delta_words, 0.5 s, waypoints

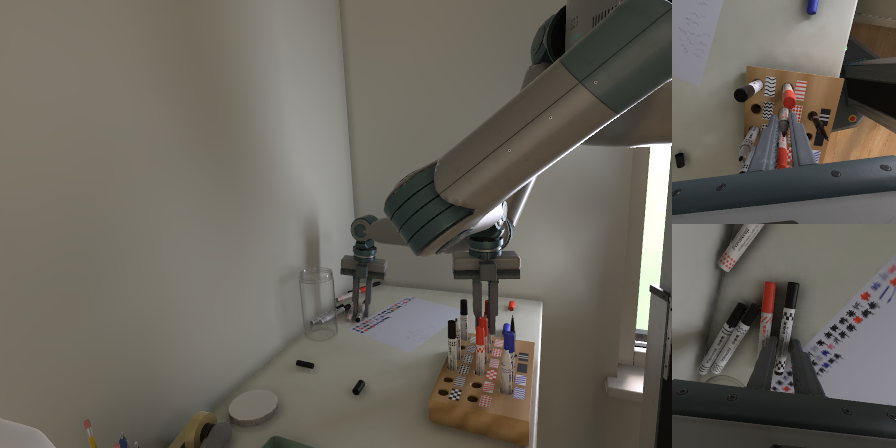R 35 515 1146, -12 99 3, 97 12 -23, 22. L 291 426 819, 0 100 0, 98 0 -20, 15. Base. Camera 530, -2 21 98, 100 8 0

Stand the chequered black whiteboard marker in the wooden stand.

R right 0 tipaway 0 close 13 L away 1 open 20
